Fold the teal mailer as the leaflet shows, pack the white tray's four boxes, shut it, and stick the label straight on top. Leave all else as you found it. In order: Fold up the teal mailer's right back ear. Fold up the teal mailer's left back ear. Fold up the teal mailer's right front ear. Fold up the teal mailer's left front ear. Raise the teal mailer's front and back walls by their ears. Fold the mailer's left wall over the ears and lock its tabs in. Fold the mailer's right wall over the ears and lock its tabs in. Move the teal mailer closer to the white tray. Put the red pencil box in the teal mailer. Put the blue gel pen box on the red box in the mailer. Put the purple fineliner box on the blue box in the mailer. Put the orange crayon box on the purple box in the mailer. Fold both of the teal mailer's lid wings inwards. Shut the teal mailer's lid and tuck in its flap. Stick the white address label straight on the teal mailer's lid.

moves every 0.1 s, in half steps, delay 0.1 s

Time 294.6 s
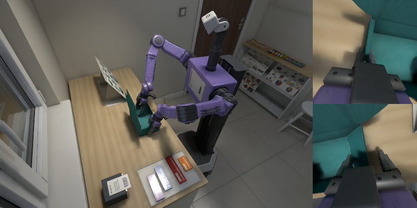C543 R469742487464593488461497592078e505626545 L490748433456587480461502592013e539645386

R490526497
R493512499496500512500
hold
hold
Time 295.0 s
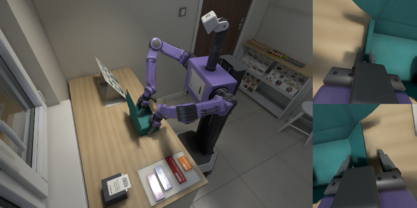C543 R468746487454587484461496592078e502631546 L490748434456587480461502592013e539645386

R498500501500500500500
hold
hold
R499500503500500500468
hold
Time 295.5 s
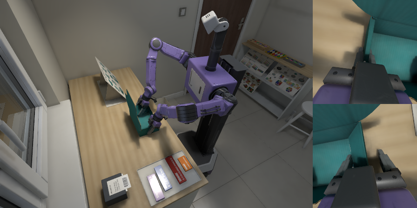C543 R468746486454587484461497592078e502632546 L490748434456587480461502592013e539645386

hold
R495498504
hold
hold
